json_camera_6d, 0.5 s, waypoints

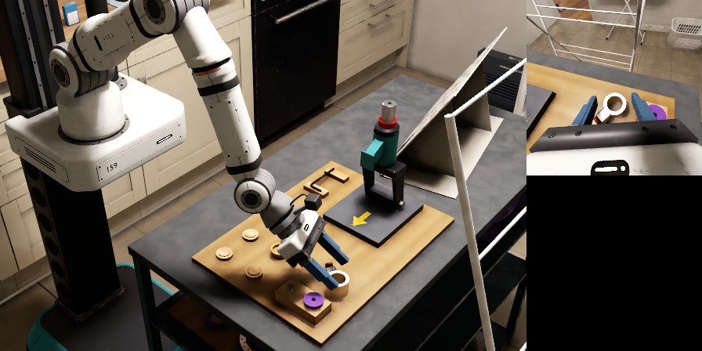R 141 183 1294, 70 69 16, -37 55 -75, 62. Base. Camera 969, -2 -81 -58
{"arm": {"position": [0.141, 0.183, 1.294], "rotation": [0.613, -0.469, -0.635, -0.365, 0.545, -0.755], "gripper": 0.062}, "base": [0.000, 0.000, 0.000]}

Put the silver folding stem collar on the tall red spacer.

{"arm": {"position": [0.145, 0.194, 1.300], "rotation": [0.613, -0.470, -0.635, -0.365, 0.544, -0.755], "gripper": 0.062}, "base": [0.000, 0.000, 0.000]}
